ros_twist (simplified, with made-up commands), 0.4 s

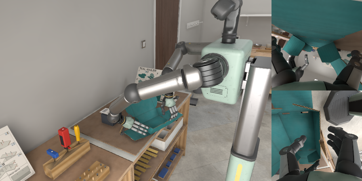R 387 -59 929, 1 -1 -100, -97 26 -1, 61, tips 0 -40 145, 23 39 147, 0 39 147, -23 39 147. L 540 91 867, -32 -74 -60, 94 -32 -10, 126, tips 0 102 125, 23 -102 128, 0 -101 129, -23 -103 128. Base. Camera -132 1039 1654, 54 -74 -40, -82 -57 -3

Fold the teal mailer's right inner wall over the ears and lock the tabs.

right_twist: {linear: {x: 0.039, y: 0.008, z: -0.090}, angular: {x: 0.15, y: 0.55, z: -0.05}}
right_gripper: {position: 0.079}
right_thumb: {thumb_x: 0.000, thumb_y: -0.010, thumb_z: 0.000}
right_index: {index_x: 0.000, index_y: 0.008, index_z: 0.000}
right_middle: {middle_x: 0.000, middle_y: 0.010, middle_z: 0.000}
right_ring: {ring_x: 0.000, ring_y: 0.010, ring_z: 0.000}
left_twist: {linear: {x: -0.019, y: -0.008, z: -0.001}, angular: {x: 0.02, y: -0.06, z: 0.05}}
left_gripper: {position: 0.126}
left_thumb: {thumb_x: 0.000, thumb_y: 0.000, thumb_z: 0.000}
left_index: {index_x: 0.000, index_y: 0.000, index_z: 0.000}
left_middle: {middle_x: 0.000, middle_y: 0.000, middle_z: 0.000}
left_ring: {ring_x: 0.000, ring_y: 0.000, ring_z: 0.000}
cmd_vel: {linear: {x: 0.000, y: 0.000}, angular: {z: 0.000}}
